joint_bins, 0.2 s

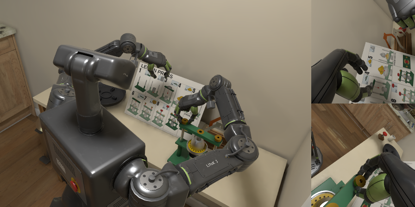R joints 85 15 -75 71 115 -86 -66, 471 20 240, 0 0 -100, -53 85 0, 22, tips 15 28 124, 24 66 125, 6 64 125, -10 40 64, -21 39 58. L joints 66 58 -39 112 73 -72 1, 522 239 334, 31 2 -95, -73 64 -23, 34, tips 14 -22 124, 24 -71 125, 6 -71 125, -10 -40 66, -21 -39 60. Torso joints 466. Base. Camera -222 -473 977, 56 55 -62, 73 -68 7

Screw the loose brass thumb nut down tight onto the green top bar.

127 134 128 139 124 138 145 17 128 130 127 128 126 127 128 126 127 128 128 127 128 129 127 128 128 128 128 128 128 128 91 128 128 128 128 128 128 128 128 128 128 128 128 128 128 128 128 128 128 128
